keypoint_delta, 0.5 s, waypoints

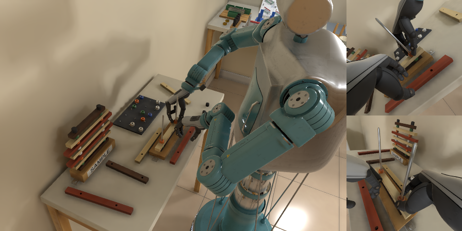R 63 828 945, 8 87 -49, -99 0 -16, 8, tips 16 30 124, 15 61 125, 7 45 63. L 112 841 861, -11 99 5, 91 12 -41, 34, tips 15 -22 125, 21 -71 125, 4 -71 125. Camera 892, 4 65 76, 100 -6 0

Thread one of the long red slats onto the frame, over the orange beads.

R498494509510500501491500498t500494500i500508500m500499504 L500500500496499501504500498t500500500i500499500m500500500
